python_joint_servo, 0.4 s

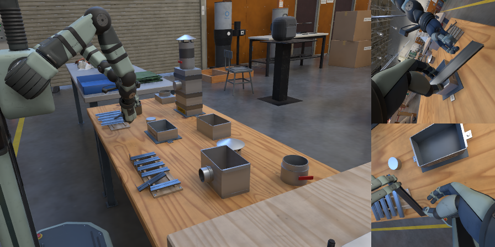R joints 129 -11 6 114 -35 -2 85, 413 39 120, -20 92 -34, 35 -26 -90, 18, tips 13 24 105, 20 55 105, 5 55 105, -9 33 56. L joints 123 42 22 113 -16 -11 -102, 482 113 134, 25 -26 -93, -19 93 -31, 20, tips 13 -23 104, 19 -56 105, 5 -56 105, -9 -35 47. Torso joints 677. Base. Camera 134 -1212 521, 40 85 -34, 90 -44 -4
right.servo_j([2.258, -0.184, 0.111, 1.992, -0.618, -0.036, 1.479])
right.gripper.move(0.018)
right.move_thumb(0.013, 0.024, 0.105)
right.move_index(0.020, 0.055, 0.105)
right.move_middle(0.005, 0.055, 0.105)
right.move_ring(-0.009, 0.033, 0.056)
left.servo_j([2.150, 0.734, 0.390, 1.971, -0.271, -0.187, -1.772])
left.gripper.move(0.020)
left.move_thumb(0.013, -0.023, 0.104)
left.move_index(0.019, -0.056, 0.105)
left.move_middle(0.005, -0.056, 0.105)
left.move_ring(-0.009, -0.035, 0.047)
torso.move(0.677)
base.move(0.000, 0.000, 0.000)

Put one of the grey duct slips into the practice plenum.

right.move_thumb(0.013, 0.023, 0.105)
right.move_index(0.020, 0.054, 0.105)
left.servo_j([2.145, 0.738, 0.399, 1.980, -0.283, -0.169, -1.770])
left.gripper.move(0.006)
left.move_thumb(0.015, -0.043, 0.098)
left.move_index(0.019, -0.046, 0.102)
left.move_middle(0.005, -0.047, 0.101)
